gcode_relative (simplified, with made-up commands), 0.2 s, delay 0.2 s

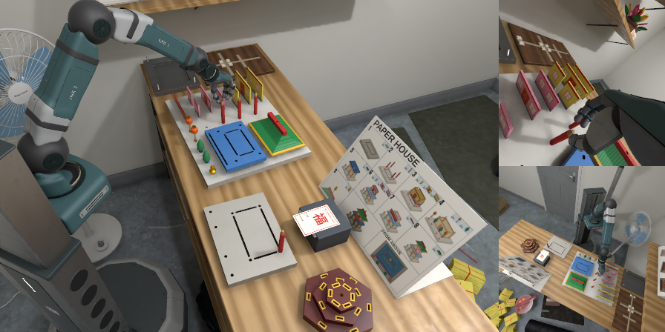R 646 -203 139, 0 0 -100, 94 -35 0, 22, tips 15 28 124, 24 65 125, 6 66 125. Base. Camera -347 -732 928, 64 27 -72, 40 -92 1

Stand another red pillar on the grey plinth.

G91 G1 X-1.2 Y0.5 Z-12.3 A0.0 B0.0 C0.0 S22.6
